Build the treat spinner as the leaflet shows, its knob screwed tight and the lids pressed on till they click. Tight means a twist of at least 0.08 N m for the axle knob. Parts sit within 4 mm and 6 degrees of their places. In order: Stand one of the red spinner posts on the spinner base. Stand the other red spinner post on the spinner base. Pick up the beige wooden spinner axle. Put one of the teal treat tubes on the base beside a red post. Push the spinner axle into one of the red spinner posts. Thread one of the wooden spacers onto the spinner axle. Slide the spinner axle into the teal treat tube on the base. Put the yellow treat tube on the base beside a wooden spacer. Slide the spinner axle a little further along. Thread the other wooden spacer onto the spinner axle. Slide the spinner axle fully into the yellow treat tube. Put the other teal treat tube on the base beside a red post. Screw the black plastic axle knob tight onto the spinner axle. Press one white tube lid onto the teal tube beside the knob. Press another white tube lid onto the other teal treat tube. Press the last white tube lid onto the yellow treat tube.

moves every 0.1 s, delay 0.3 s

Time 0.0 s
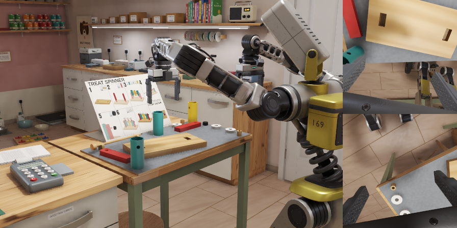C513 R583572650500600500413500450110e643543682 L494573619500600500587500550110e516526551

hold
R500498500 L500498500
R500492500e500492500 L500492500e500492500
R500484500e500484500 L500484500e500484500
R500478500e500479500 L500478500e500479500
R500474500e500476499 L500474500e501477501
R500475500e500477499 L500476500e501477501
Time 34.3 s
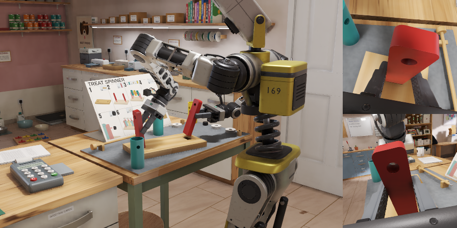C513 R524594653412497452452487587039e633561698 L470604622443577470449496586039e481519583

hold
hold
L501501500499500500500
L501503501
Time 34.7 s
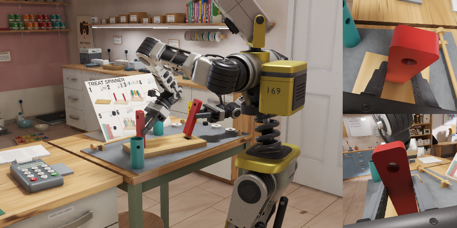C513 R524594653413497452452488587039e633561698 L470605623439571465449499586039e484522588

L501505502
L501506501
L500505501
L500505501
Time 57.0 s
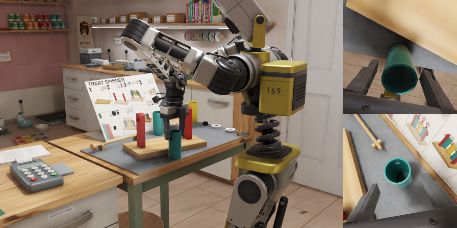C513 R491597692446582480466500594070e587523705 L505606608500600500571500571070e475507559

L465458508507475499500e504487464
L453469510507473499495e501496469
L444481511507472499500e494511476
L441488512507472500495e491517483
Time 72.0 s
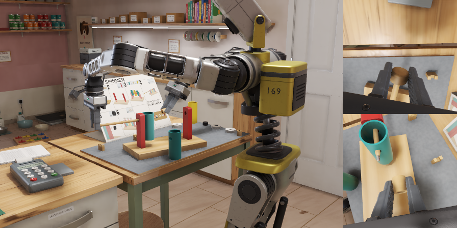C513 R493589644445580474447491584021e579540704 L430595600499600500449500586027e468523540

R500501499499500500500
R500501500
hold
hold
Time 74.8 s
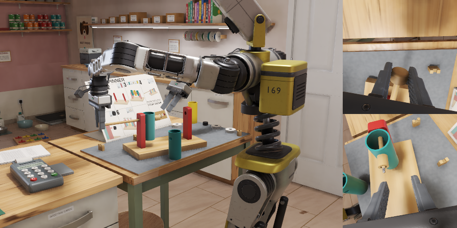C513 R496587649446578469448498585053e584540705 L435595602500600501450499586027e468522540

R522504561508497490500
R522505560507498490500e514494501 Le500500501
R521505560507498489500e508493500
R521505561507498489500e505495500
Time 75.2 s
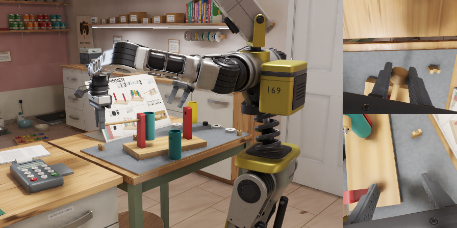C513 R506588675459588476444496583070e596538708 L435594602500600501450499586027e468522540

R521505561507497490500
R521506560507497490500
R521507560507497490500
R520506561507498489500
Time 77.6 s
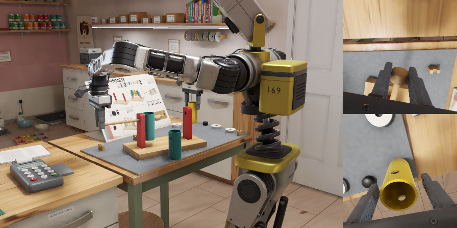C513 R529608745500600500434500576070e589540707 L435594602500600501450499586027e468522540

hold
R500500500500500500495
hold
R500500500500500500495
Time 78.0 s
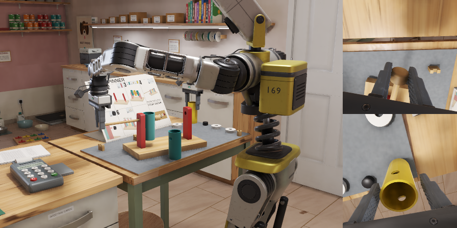C513 R529608745500600500434500576065e589541707 L435594602500600501450499586027e468522540

hold
R500500500500500500495
hold
R500500500500500500495
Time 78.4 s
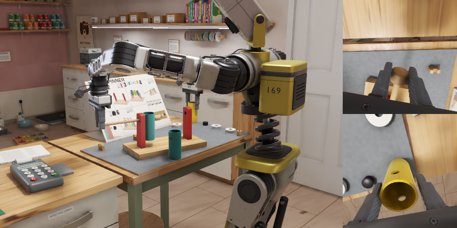C513 R529608745500600500434500576055e589541707 L435594602500600501450499586027e468522540

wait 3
R500500500500500500495
hold
hold
R498486498500497500500
R493474494500492500500
R480474481500481500500
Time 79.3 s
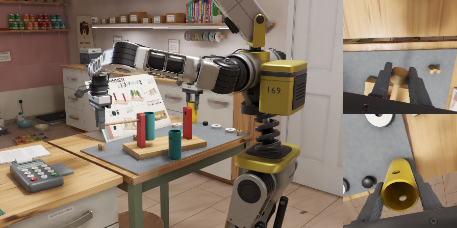C513 R529608745500600500434500576049e589541707 L435594602500600501450499586027e468522540

R469484467499469500500
R465490459498463500500
R466493456498463501500
R469495453499463501500
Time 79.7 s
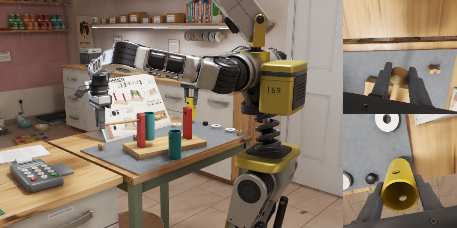C513 R525600741499600500425499566049e588537707 L435594602500600500450499586027e468522540

R472496452499463501500
R474496452499463501500
R477497452499463501500
R480497451499463501500e482497493
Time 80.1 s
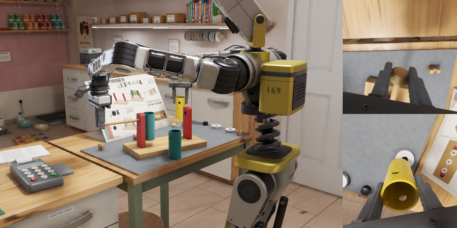C513 R511597722499600498401500516049e581536705 L435594602500600500450500586027e468522540

R483498450500463500500e483496492
R485498450500463501500e483497492
R488498450500463501500e482497491
R490498451499463501500
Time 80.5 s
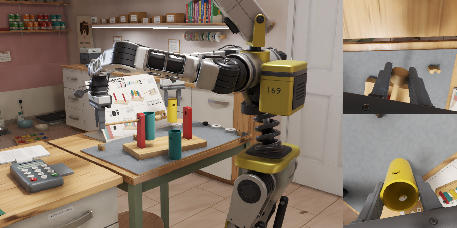C513 R501595702500600497408498462049e574536702 L435594602500600500450500586027e468522540

R493499451500463501500
R495498452500463501500
R498499452500463501500
R501499453500463500500
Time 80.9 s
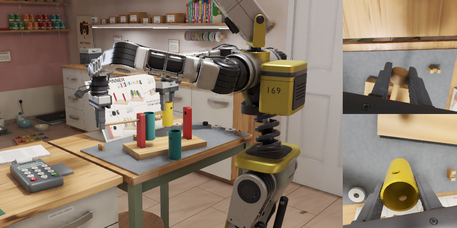C513 R496595680500600497442498419049e566534698 L435595602500600501450500586027e468522540

R503499454500463501500
R505500456501463501500
R506500459501464501500
R506500468500471500500
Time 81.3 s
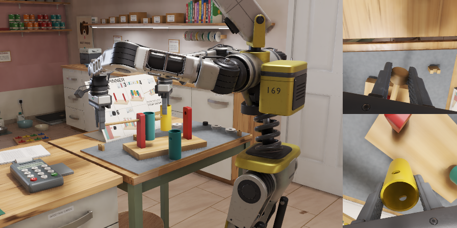C513 R495594659500600498493498400049e559534693 L435594602500600500450500586027e468522540

R506500479500480500500
R504500490500490500500
hold
hold
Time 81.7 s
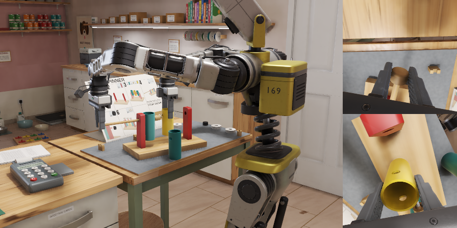C513 R498594642500600499543499410049e554535688 L435595602500600500450499586027e468522540

hold
R499501500 L502500501
R498501499 L504500503500499500500
R497501499 L507500504
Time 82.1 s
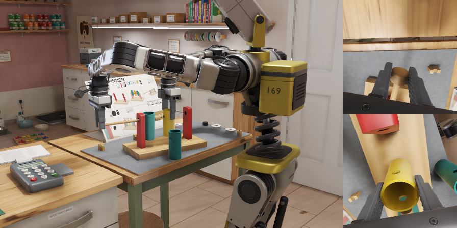C513 R499594640500600499551499414049e553535688 L435595602500600500450500586027e468522540

R497500499 L508500505
R496500498 L509500505
R496499498 L509500505
R496499498 L509500505
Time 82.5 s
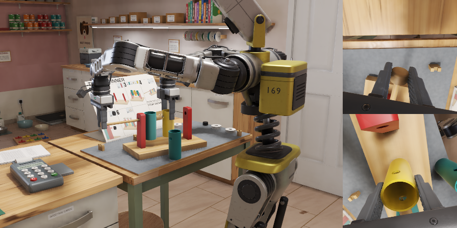C513 R498595639500600499551499414049e552535687 L437595603500600500449500586027e468522540

R497499498 L509500505
R496500498 L509500506
R496500498 L509500506
R496500498 L510500506
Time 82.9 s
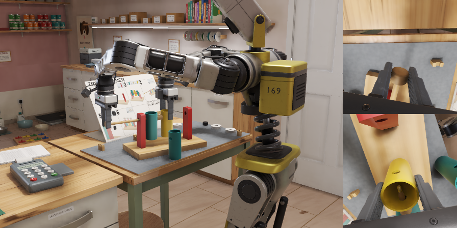C513 R496594639500600499551499414049e551535686 L440595605500600500449499586027e468521541

R496500498 L510500505
L506500503
R499500499
L501500501
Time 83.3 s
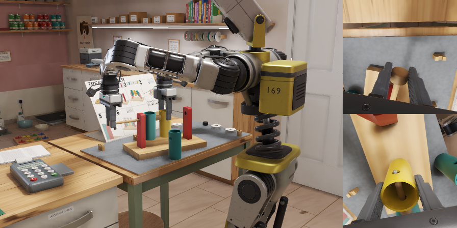C513 R495594638500600499551499414049e550535685 L444595608500600500449500586027e468521542

hold
R500500500501500500517
hold
hold
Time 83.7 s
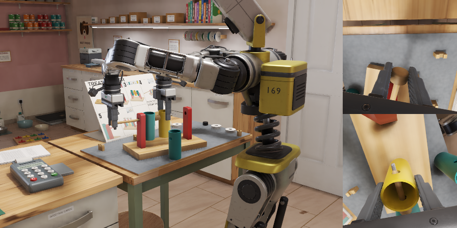C513 R494594637500600499551499414049e549535684 L445594609500600500449500586027e468521542

hold
hold
hold
R500497500
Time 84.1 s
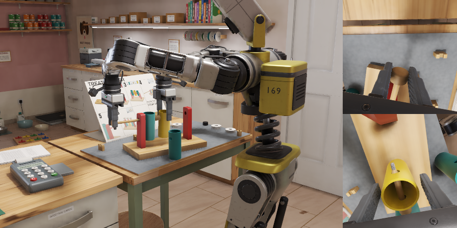C513 R494594637500600500551500414066e549535684 L446594609500600500449500586027e468521542

R500484500
R502469500500502500500
R514465497503513498500
R527469494508526496500e503473498
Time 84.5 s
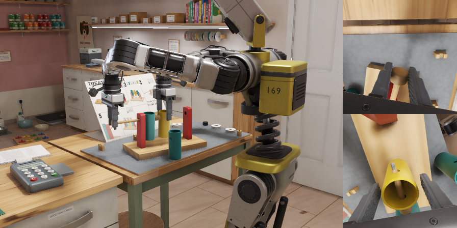C513 R494593637500600500551500414066e549535684 L446594609500600500449500586027e468521542

R538478495511534496500e505473499
R545488499512537496495
R549499505512537497500 L500500500
R549505509512536498495
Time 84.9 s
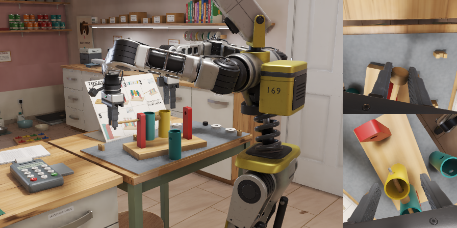C513 R502580636504600507527505404066e550526684 L446594609500600500449500586027e468521542

R548510512513536500500
R547514513515537501495
R546517515515536501500e511494507
R545518516515535502495
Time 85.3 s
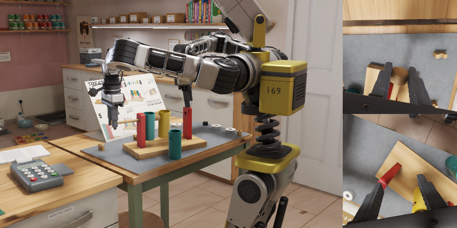C513 R522579639514597520475523406056e555519686 L445594609500600500449500586027e468521542

R543520518516535503500
R542521519517535504495
R541523519518534505500
R540524520519533507500
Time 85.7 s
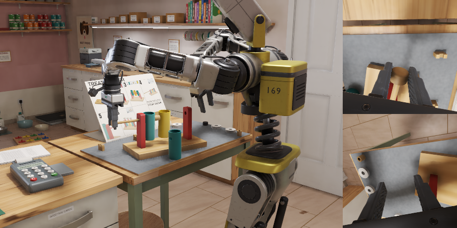C513 R542587645524592531432539438046e560517690 L445594609500600500449500586027e468521542

R539525522520533508500
R538525523520533508500e506510506
R535526525520532508500
R532527527521531509500
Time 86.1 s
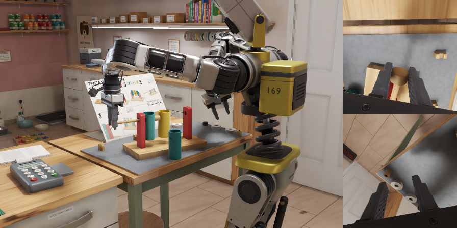C513 R559597654534585541409541490041e563520693 L445594609500600500449500586027e468521542

R525528531522530510500
R517527534522528511500
R505518529518522509500
R495509520513515506500
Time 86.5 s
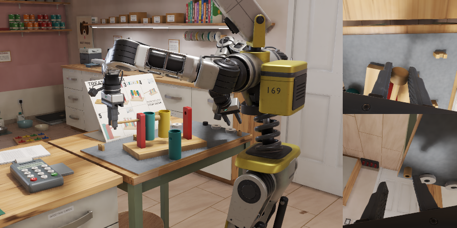C513 R574608666544577547413524543041e566525697 L445594609500600500449499586027e468521542

R493502510507508503500
hold
R499500500
hold
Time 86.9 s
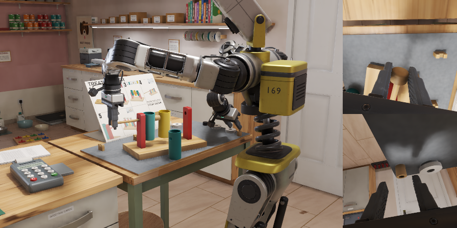C513 R575615677550570550429501570041e570531700 L445594609500600500449500586027e468521542

R500501500
R504505503e508507505
R509511506499500501500e517514509
R512517510e521519510
R514519513e523520509 Le500499500
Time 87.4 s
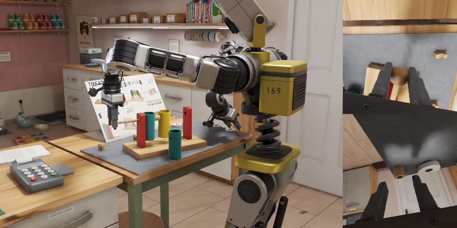C513 R574615677550570550429500571041e570531700 L445594609500600500449500586027e468521542

R512516511e521518507
R509512508e517514505
R504506504e509506503
hold
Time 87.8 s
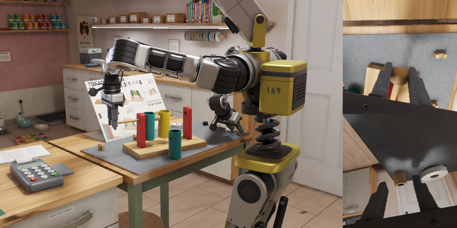C513 R579622681550571550429500571041e578538704 L445594609499600500449499586027e468520542

hold
R500500500500500500495
hold
R500500500500500500495
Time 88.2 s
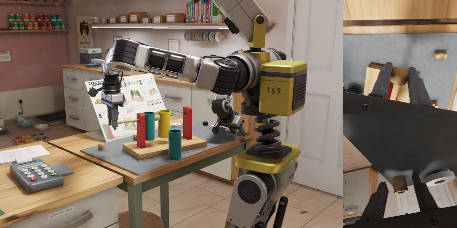C513 R581625683550571550429500571041e583541705 L445594609500600500449500586027e468521542

hold
R500500500500500500495
hold
R500500500500500500495
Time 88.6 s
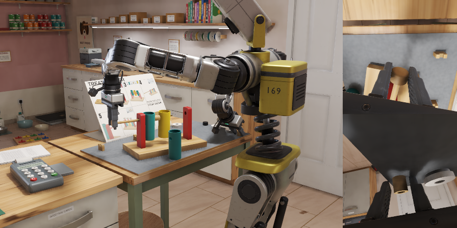C513 R581625683550571550429500571031e583541705 L445594609500600500449500586027e468521542

hold
R500500500500500500495
hold
hold
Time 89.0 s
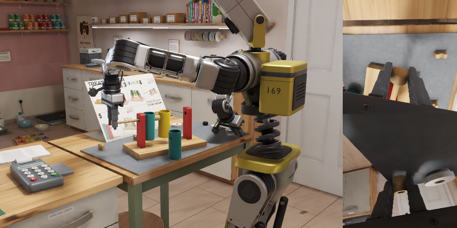C513 R581625683550571550429500571021e583541705 L445594609500600500449500586027e468521542

hold
R498486499499500502495
R494471497497500505500
R481461491493501513500
R467459484489502520500
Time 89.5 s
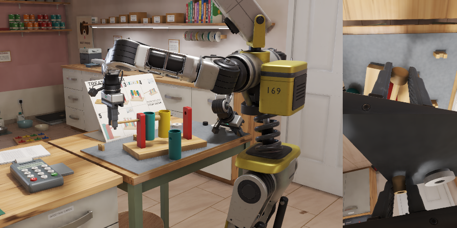C513 R581625683550571550429500571020e583541705 L445594609500600500449500586027e468521542

R457459479486502523500
R453461477485502524500
R450463476485503524500e516481498
R448464475484503524500e511483497
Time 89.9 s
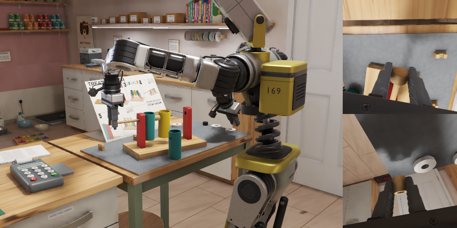C513 R574610679536584541431494572020e593531707 L445594609500600500449500586027e468521542

R446466474483503523500
R444468474483503523500
R442470473482503523500
R441474471481502523500
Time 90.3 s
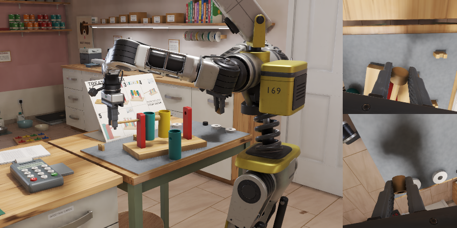C513 R553594669505598520436488576020e600522706 L445594609500600500449500586027e468521542

R439484470481502522500e485506501
R439495471480503522500e482511501
R448516475480503522500e487527503
R461533481481502521500e496540505
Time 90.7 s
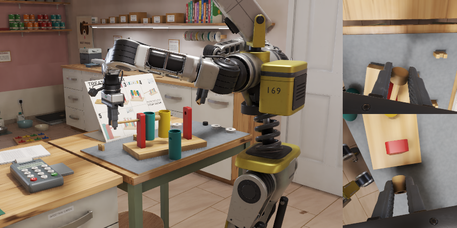C513 R529581657473596495443489582020e599521706 L446594609500600500449500586027e468521542

R478535489485501516500
R491527495489501510500
R498515498494500505500
hold
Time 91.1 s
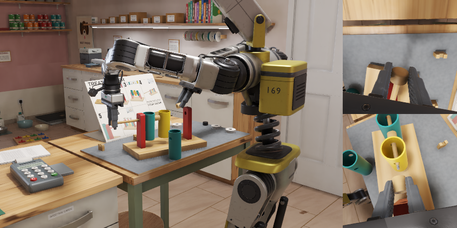C513 R508586646446579471448496586020e593531707 L445594609500600500449500586027e468520542

hold
hold
R500501500
hold
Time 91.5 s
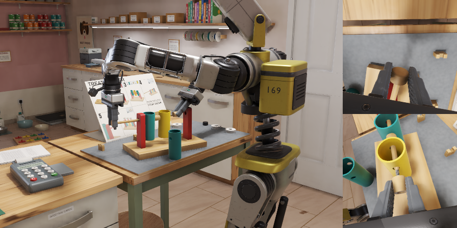C513 R506592645439570464449500586020e595538708 L446594609500600500449500586027e468520542

R500501500
R500501500
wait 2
R498500498500501500500 L501500501
R496500497 L502500501499500500500
R495500496 L503501502
